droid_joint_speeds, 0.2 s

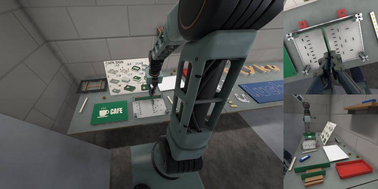R joints 3 14 2 122 -1 44 -1, 421 -12 168, 0 0 -100, -1 -100 0, 3. Torso joints 378. Base. Head -8 50. Camera -4 124 690, 63 -9 -77, -15 -99 0

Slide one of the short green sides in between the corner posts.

[-0.47, 0.08, 0.17, 0.04, -0.07, -0.12, 0.68, 1.00, 0.000, 0.000, 0.000, 0.00, 0.00, 0.00]
